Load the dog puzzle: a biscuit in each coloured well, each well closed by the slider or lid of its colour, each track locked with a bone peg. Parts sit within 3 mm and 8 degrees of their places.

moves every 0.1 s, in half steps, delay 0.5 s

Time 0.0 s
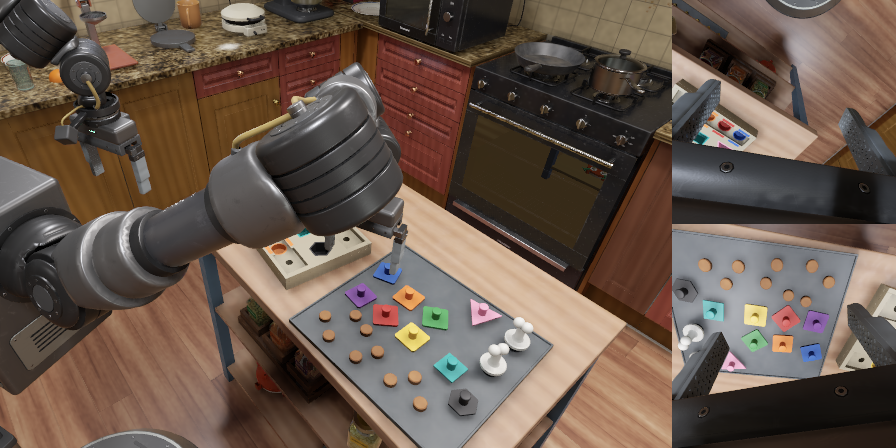C539 R515636397500600500412500547110e500552338 L403626435500600500412500547110e350538468

hold
R500496500 L500496500
R500486500e500488500 L500486500e500488500
R500474500e500474500 L500474500e500474500
R498460499e500460500 L498462499e500460500
R498450499e498452499 L498452499e498454499
R498444499e496448499 L498444499e497450497
R500446500e498450499 L500446500e497450497
R500452500e500454500 L500452500e498452499
R500456500e500456500 L500454500e500456500
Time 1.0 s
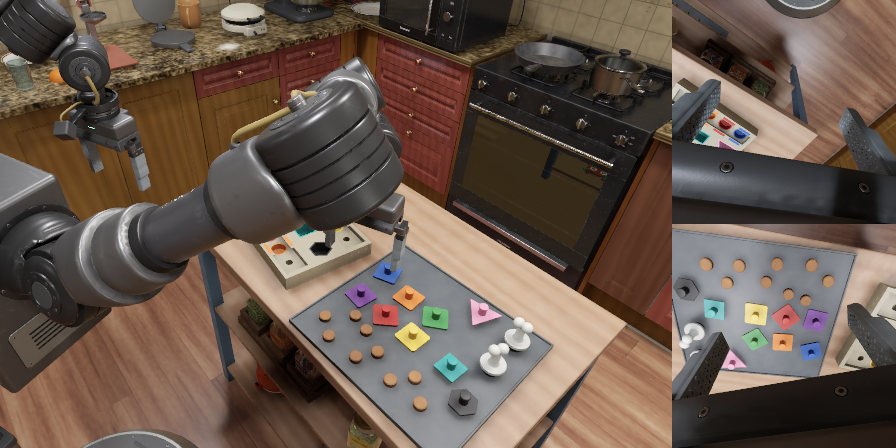C539 R515633397500600500412500547110e500547338 L403622435500600500412500547110e350533467

R500460500e500458500 L500458500e501458502
R500458500e500456500 L500458500e502458501
R498454499e500456500 L498458499e500456500
R498454499e500456500 L498456499e500456500
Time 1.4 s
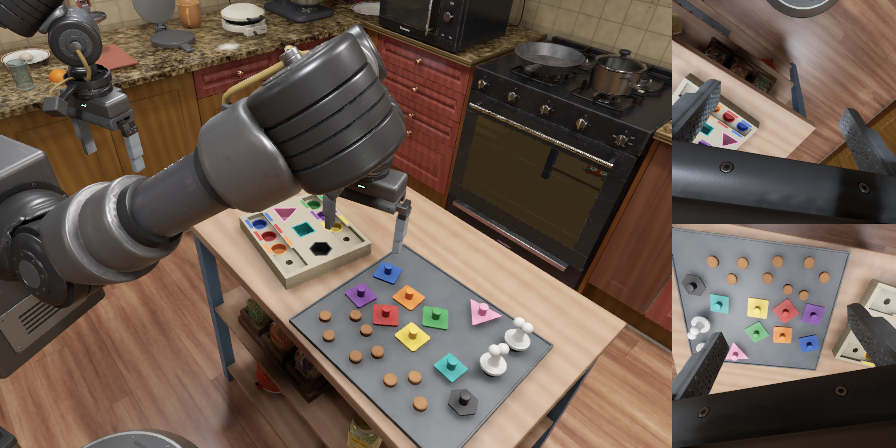C539 R515622397500600500412500547110e500537338 L403611435500600500412500547110e350523467

R500456500e500456500 L500456500e500456500
R500458500e502458501 L500458500e502456501
R500456500e500456500 L500456500e500456500
R499456502e500456500 L499456502e500456500
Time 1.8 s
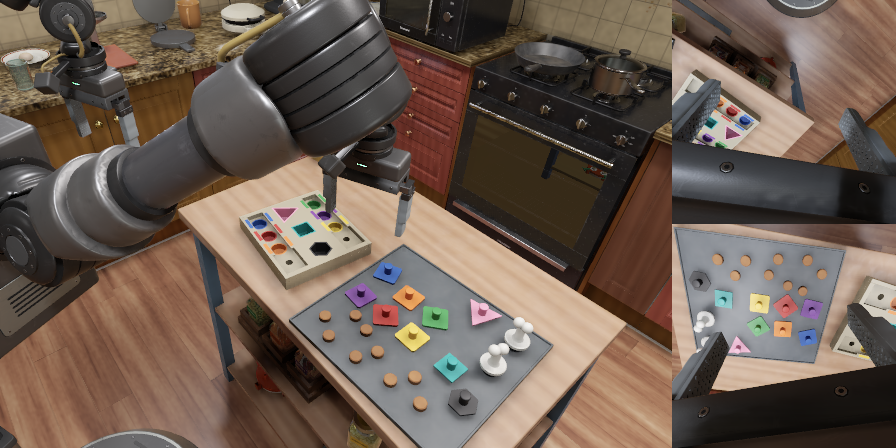C539 R515613397500600500412500547110e500528338 L403603435500600500412500547110e350515467

R500456500e500456500 L499456502e500456500
R498462499e502458501 L498462499e503458503
R498470499e506464502 L498470499e507464504
R500484500 L500484500
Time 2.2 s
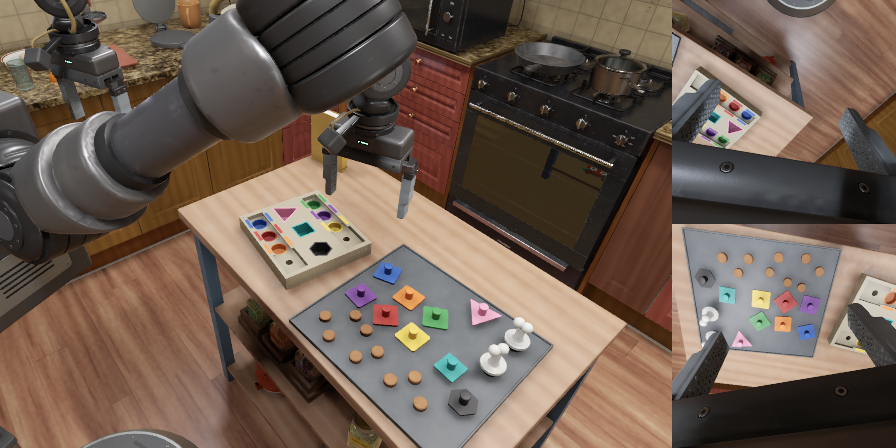C539 R515604397500600500412500547110e500519338 L403594435500600500412500547110e350506467

hold
R500500500
hold
hold
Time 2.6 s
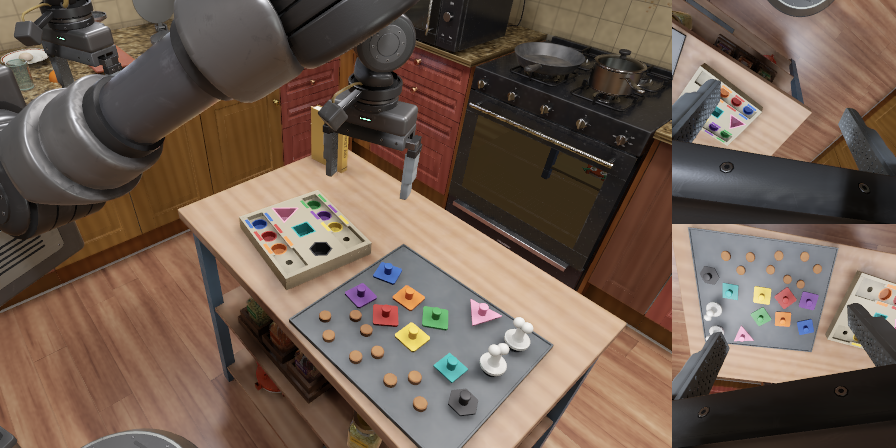C539 R515596397500600500412500547110e500511338 L403586435500600500412500547110e350497467

hold
L498498499 B500500496
B500500485
B500500470
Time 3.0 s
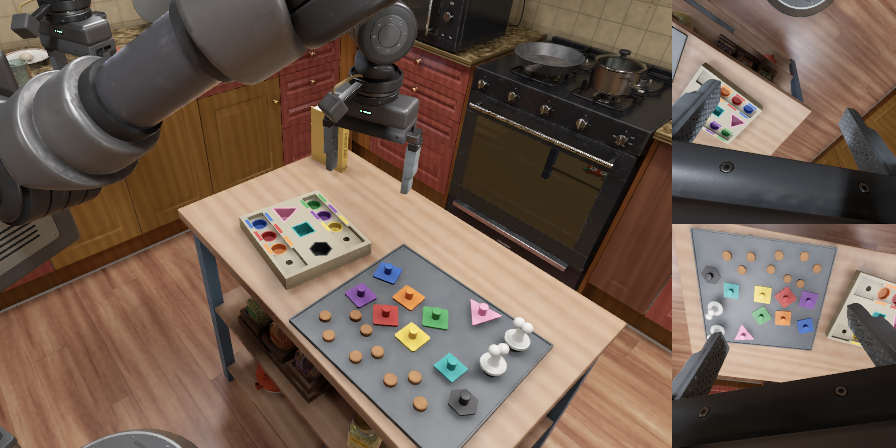C539 R515595397500600500412500547110e500510338 L403585435500600500412500547110e351497468

R501500496 B500500455
R502500492 L503498495 B500500443
B500500434
B500500428
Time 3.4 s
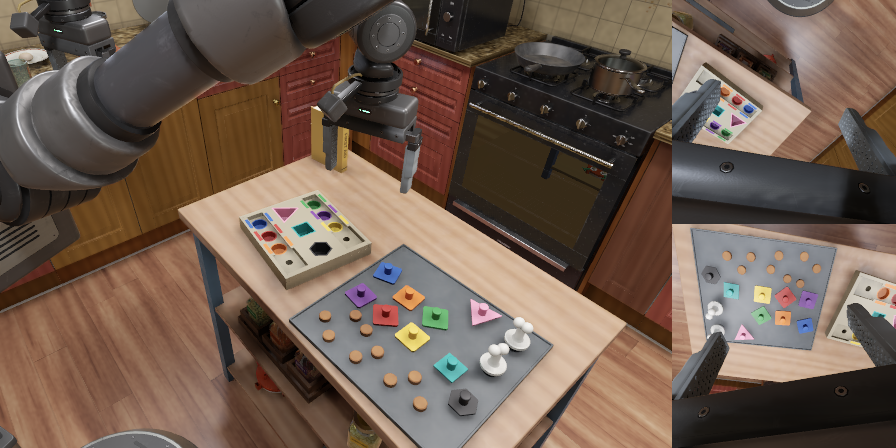C539 R515595396500600500412500547110e500510336 L404585435500600500412500547110e352497468

L499500498 B500500426
R498498499 B500500427
B500500431
B500500438
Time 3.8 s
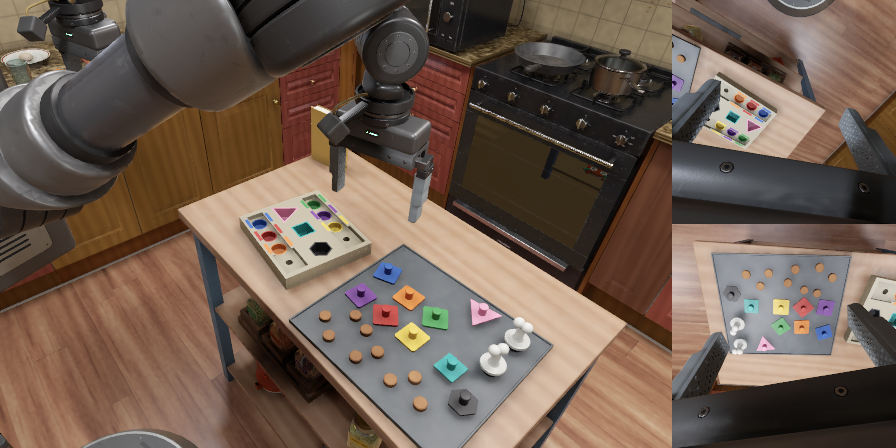C539 R517595374500600500420500559110e493510314 L413585428500600500419500559110e368497467

B500500448
R499500504 B500500461
B500500475
R500498508 L498500506 B501500489
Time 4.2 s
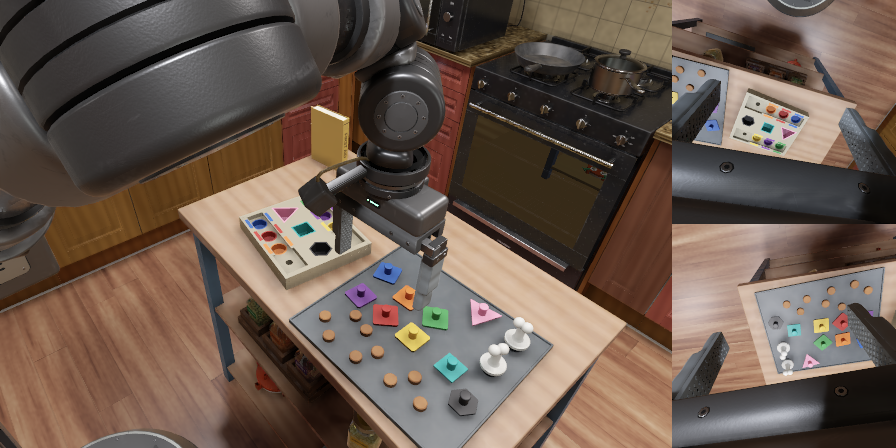C539 R514595339500600500434500575110e477511286 L424585415500600500434500575110e389497463

L498500508 B508500498
B522500501
B537500501
B549500501
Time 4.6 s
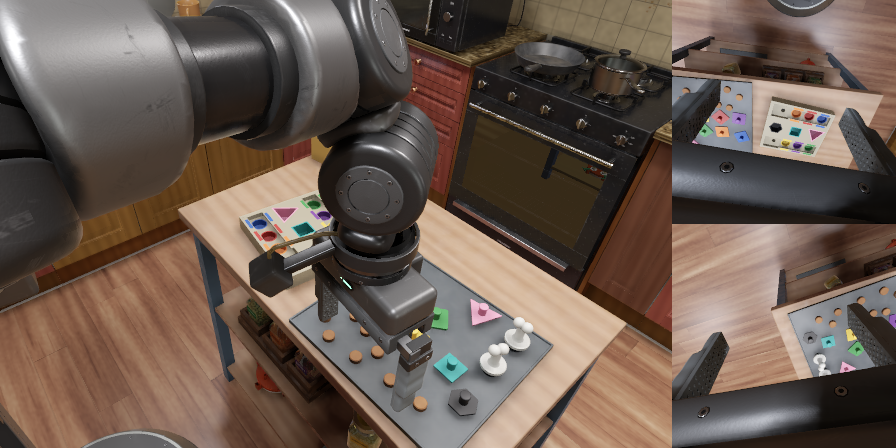C539 R508595317500600500446500584110e466511272 L430585404500600500446500584110e400497459

B556500501
B558500501
R501500502 B552500500
B543500500
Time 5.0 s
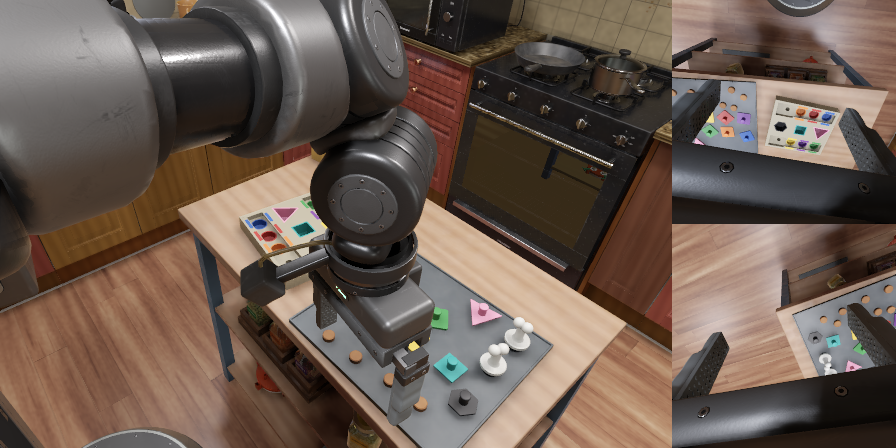C539 R511594318501600501447500585110e473510276 L433584407501600500447500585110e407497463

B530500500
B515500500
B503500505
B499500516
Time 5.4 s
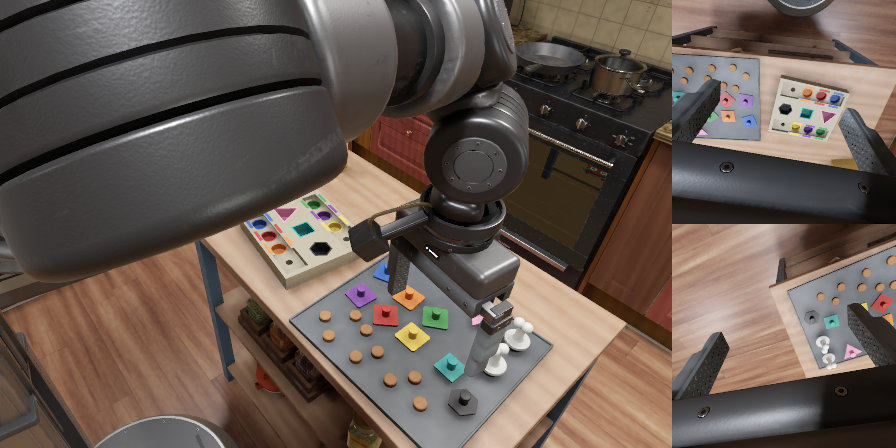C539 R534596333500600500446500584110e493510289 L456585421499600500446500584110e427497476

B499500530
R500498506 B500500544
B500500555
R505500512 B500500564
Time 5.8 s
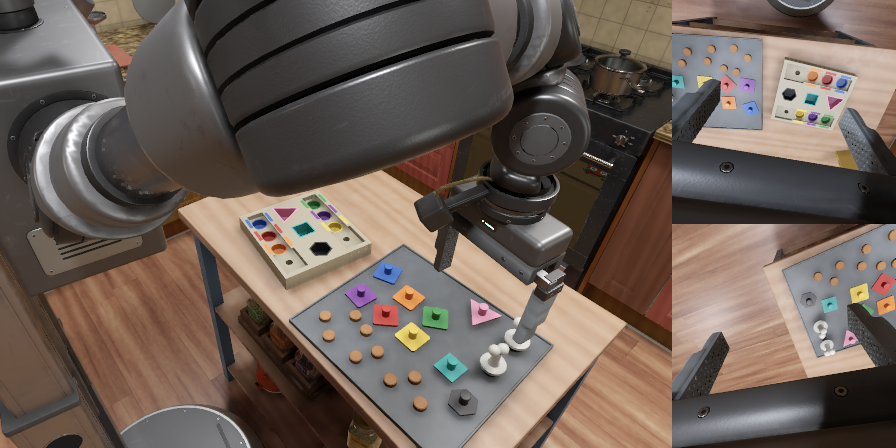C539 R543595339500600500446500584110e501510294 L465585427499600500446500584110e434497481

R500500506 L498500506 B500500570
B500500575
B500500576
B500500575
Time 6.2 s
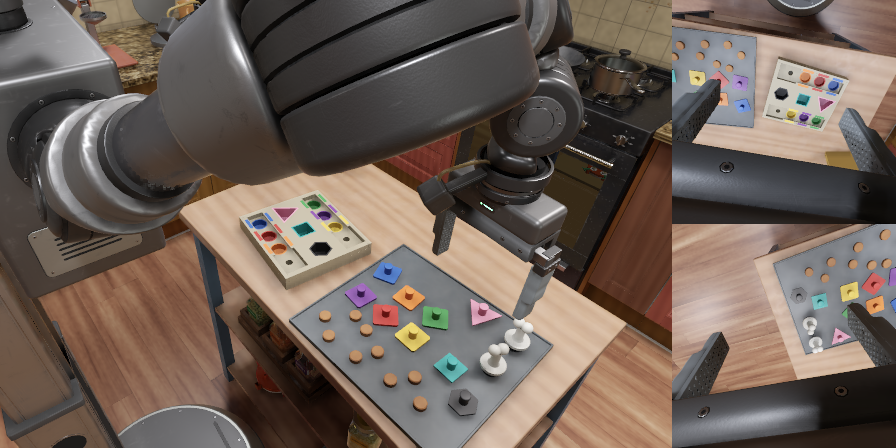C539 R546595352500600501438500579110e511510308 L459584432500600500438500579110e422497485

B500500571
B500500565
B500500557
B500500547
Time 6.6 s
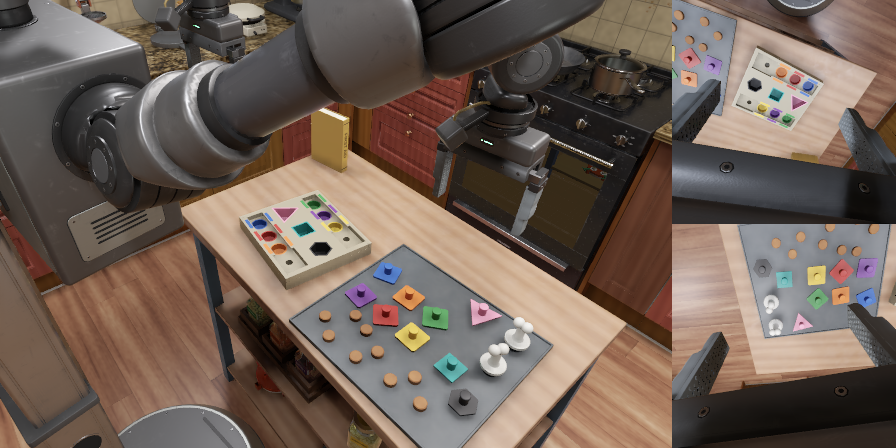C539 R551595387500600500423500564110e527510336 L449585447500600500423500564110e401497489

B500500535
R500498494 B500500521
R502500494 L503500497
R503502495 L505500497
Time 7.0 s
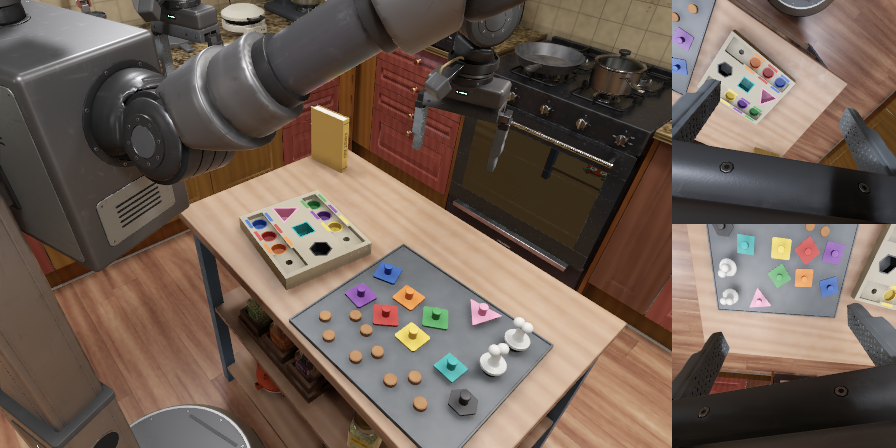C539 R548595420500600500412500547110e535510363 L437585457500600500412500547110e382497489

hold
hold
hold
hold
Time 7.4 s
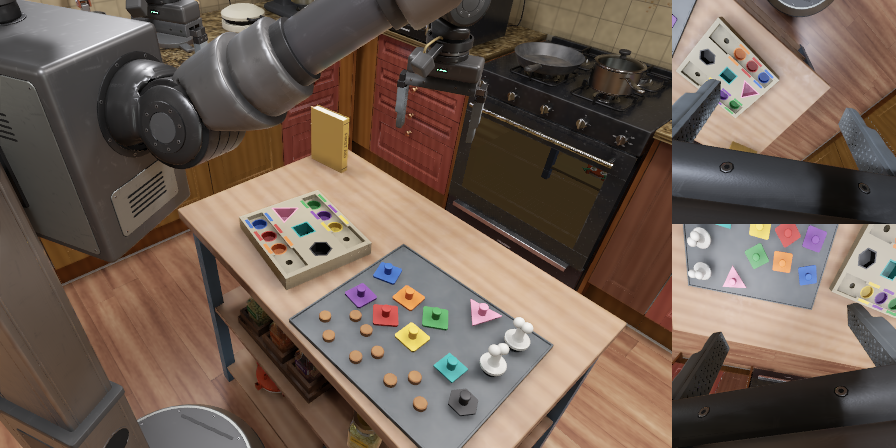C539 R545595433500600500408500538110e536510373 L430584461500600500408500538110e375497488

hold
R501502498
R506506491
R511510482500498500500
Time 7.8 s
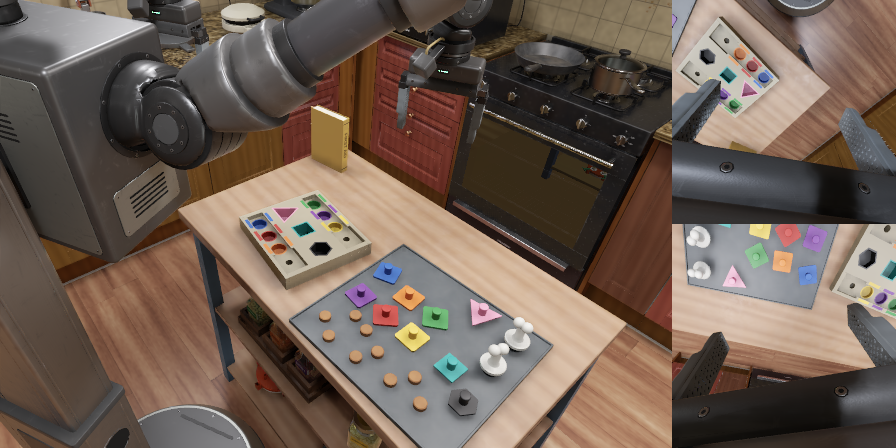C539 R546595432500600500408500539110e537510373 L431585460500600500408500539110e375497488

R513514474502496501500e502510476
R515520469502496501500e504514468
R515526460502494499500e506520462
R514534454502492501500e508528455
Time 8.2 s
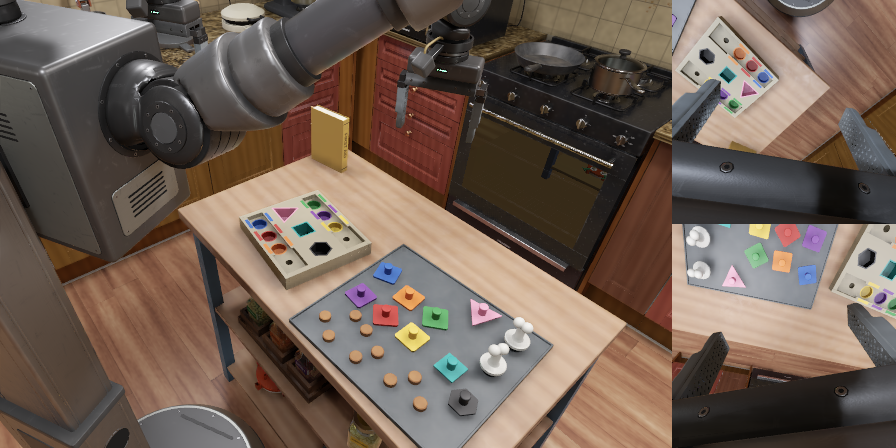C539 R545595433500600500408500539110e537511372 L431585461500600500408500539110e375497488

R515544450502490501500e508534453
R511554449501486502500e511542451
R506562448503484503500e511550449
R497570450503480505500
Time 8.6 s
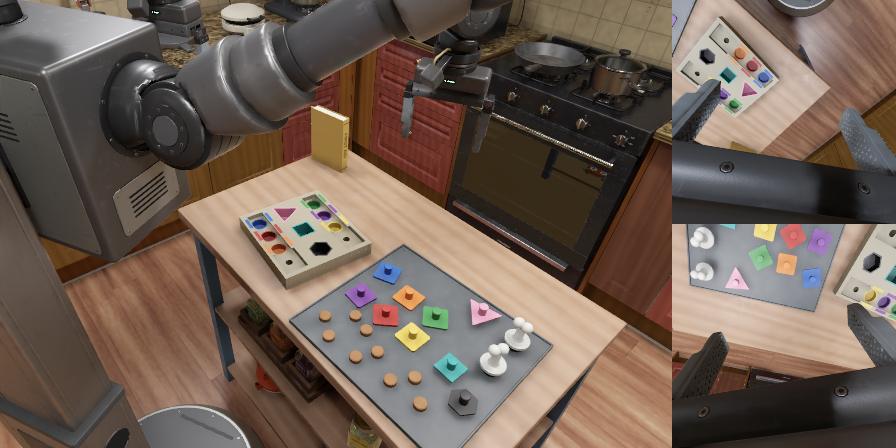C539 R548599427500600501407499536110e538514366 L431584461500600500408500539110e375497488

R486578453503476505500
R475584460504472507500e513570458
R465590470504468507500e516582463
R454596479506464510500e517590474
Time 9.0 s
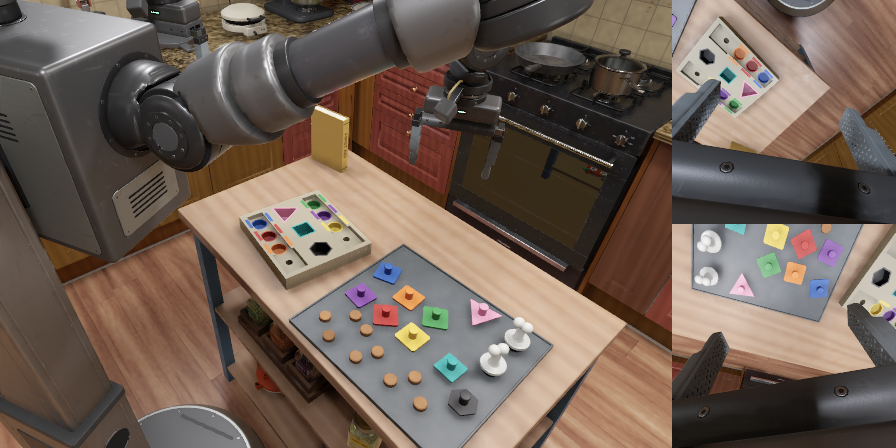C539 R551608417498600503404498529110e540522356 L431585460500600500408500539110e375497488

R443598489506458510500e518590486
R434596499508454510500e518590496
R425590509508450508500e518590509
R417584517509444506500e522590520
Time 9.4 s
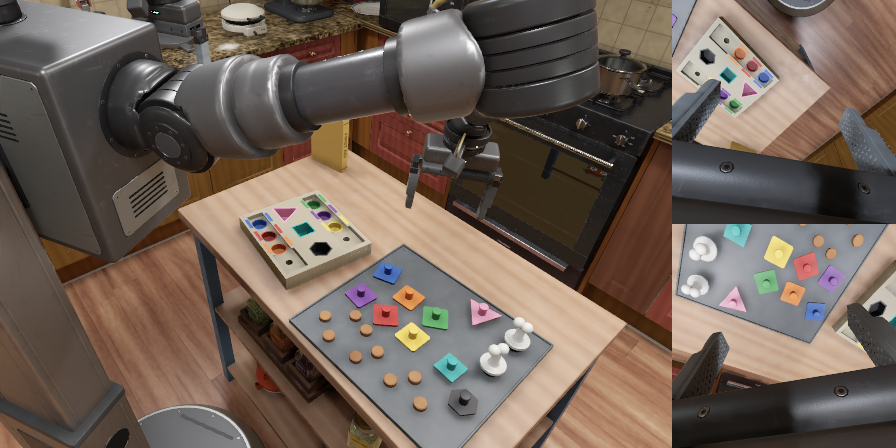C539 R548624409493600505401493512110e543536347 L431585460500600500408500539110e375497488

R413576524511440505500e520582534
R412566528511436505500e517576544
R412558528512434503500e519570555
R416548529512432501500e516558564
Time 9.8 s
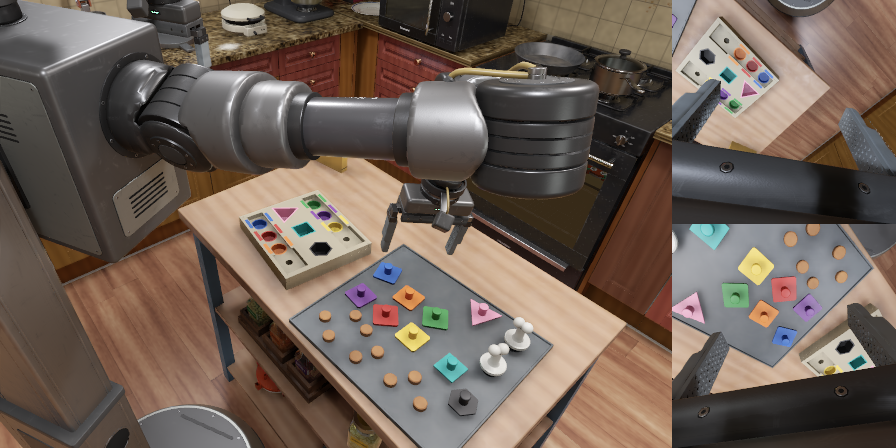C539 R537644407485599507403486482110e547554346 L431584460500600500408500539110e375497488

R424540529513430497500e515544574
R431532525512430495500e514534578
R441524520510432494500e512524578
R451518514510434492500e506516578
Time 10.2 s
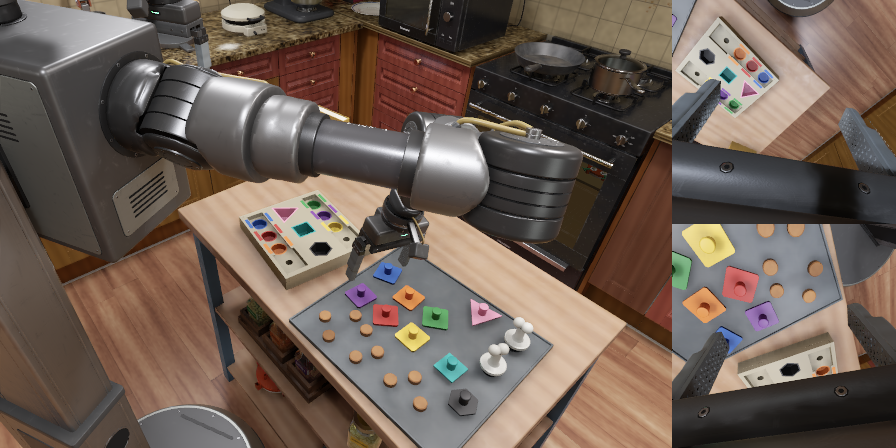C539 R519659411478597506420485442110e550570355 L431585460500600500408500539110e375497488

R462514511509434490500e509506575
R473508507509438490500e504496571
R482502504507442487500e502488571
R491500502506446487500e501484566
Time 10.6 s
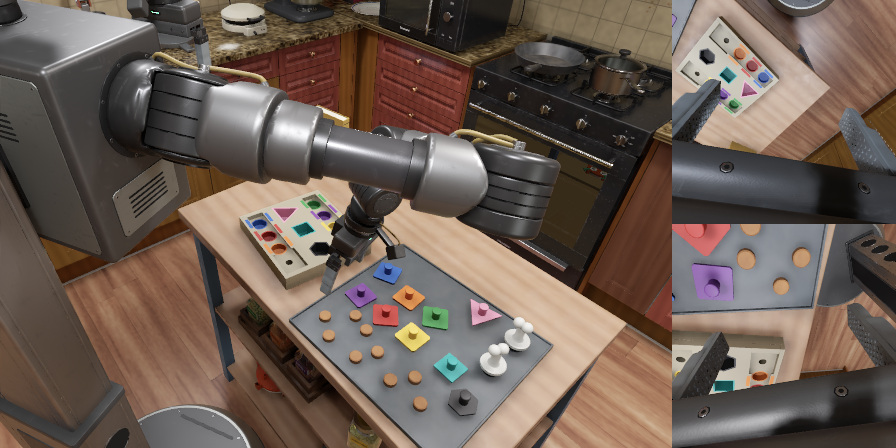C539 R505666417478598503456493410110e552578370 L431585460500600500408500539110e375497488

R498498501504450486500e500482564
R504496499503454488500e499476551
R509494498503460488500e496476545
R511494499501468488500e499480541
